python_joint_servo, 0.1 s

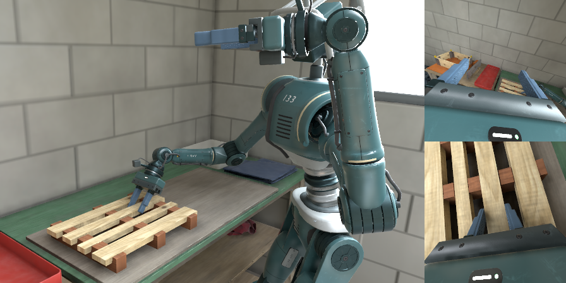R joints 30 24 -31 81 -127 62 -30, 576 -139 61, 41 48 -77, 76 -65 0, 42. L joints 31 71 43 107 -79 83 -6, 372 440 637, 90 -43 -12, -44 -90 -5, 110. Torso joints 464. Base. Camera 434 1098 637, -9 -96 -26, -100 8 4
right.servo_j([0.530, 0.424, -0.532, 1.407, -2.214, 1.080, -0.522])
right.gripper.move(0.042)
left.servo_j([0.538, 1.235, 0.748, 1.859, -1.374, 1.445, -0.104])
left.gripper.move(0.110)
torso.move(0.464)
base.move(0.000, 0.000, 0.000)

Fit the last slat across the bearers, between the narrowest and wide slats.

right.servo_j([0.524, 0.419, -0.535, 1.389, -2.211, 1.059, -0.537])
right.gripper.move(0.028)
left.servo_j([0.538, 1.235, 0.747, 1.859, -1.375, 1.444, -0.104])
